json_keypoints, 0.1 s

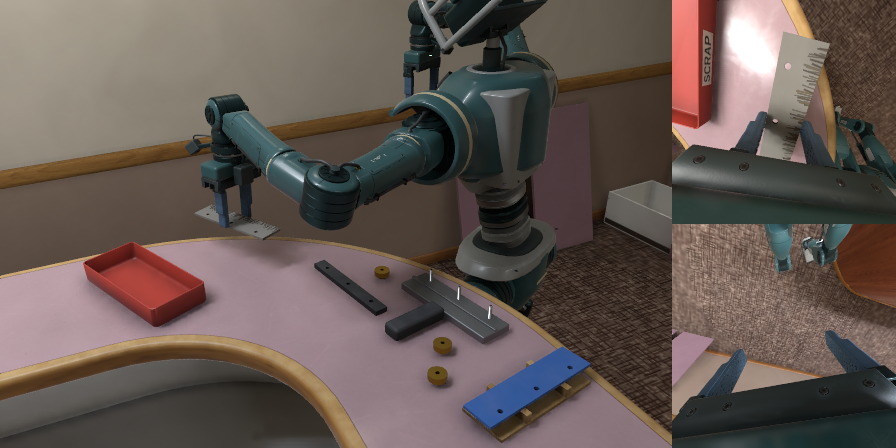R 304 -178 177, 0 0 -100, 0 100 0, 110. L 320 496 88, 0 6 -100, 0 -100 -6, 48. Base. Camera -508 1168 590, 58 -68 -45, -78 -63 -5
{"right": {"points": [304.1, -177.8, 297.3, 304.1, -242.7, 177.2, 304.2, -112.7, 177.3]}, "left": {"points": [319.4, 489.0, 207.9, 319.8, 461.9, 86.2, 319.8, 529.7, 90.0]}, "base": [0.0, 0.0, 0.000]}

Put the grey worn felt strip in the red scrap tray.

{"right": {"points": [304.4, -178.0, 297.1, 304.3, -242.9, 177.1, 304.4, -112.9, 177.2]}, "left": {"points": [320.6, 494.2, 207.9, 321.1, 468.2, 86.2, 321.0, 533.9, 90.0]}, "base": [0.1, 0.0, 0.000]}
